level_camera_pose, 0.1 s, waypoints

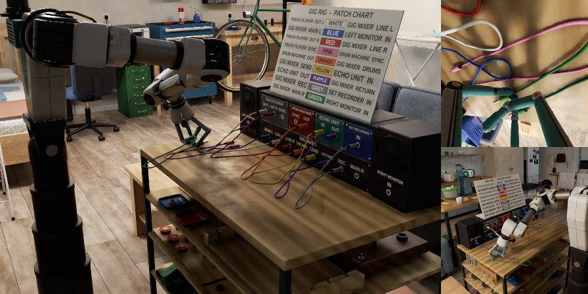R -99 582 1743, 27 91 31, -92 14 37, 28, tips 0 -10 174, -38 -22 123, -6 4 173. Base. Camera 569, -1 31 95, 100 2 0
R475646686527591531408514537028t500500500i500500500m500500500 B500500500

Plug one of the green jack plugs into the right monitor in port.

R475646686527592530408514537026t500502501m502497499 B500499500
